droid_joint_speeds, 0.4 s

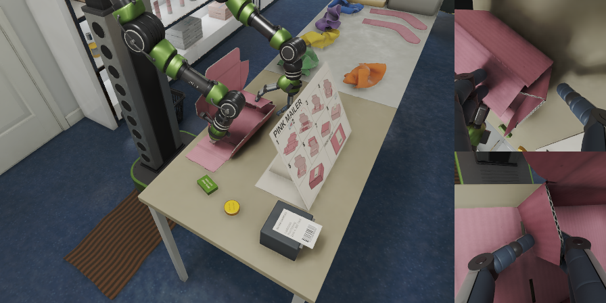R joints -8 17 46 -9 -87 -86, 411 -121 778, -38 46 -80, 14 88 45, 0, tips 0 -3 142, 12 10 148, -12 13 147. L joints -9 25 43 7 -57 -151, 532 80 823, -44 -36 -82, 82 22 -53, 89, tips 0 44 147, 12 -62 146, -12 -62 147. Torso joints 783. Base. Camera 935 -807 1597, -40 56 -73, 84 54 -5

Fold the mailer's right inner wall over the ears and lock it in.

[0.00, 0.00, 0.00, 0.00, 0.00, 0.00, 1.00, 0.000, 0.000, 0.000, 0.000, 0.000, 0.000, 0.000, 0.000, 0.000, 0.00, 0.00, 0.00, 0.00, 0.00, 0.00, 0.54, 0.000, -0.047, -0.002, 0.000, 0.000, 0.000, 0.000, 0.000, 0.000, 0.000, 0.000, 0.000, 0.000]
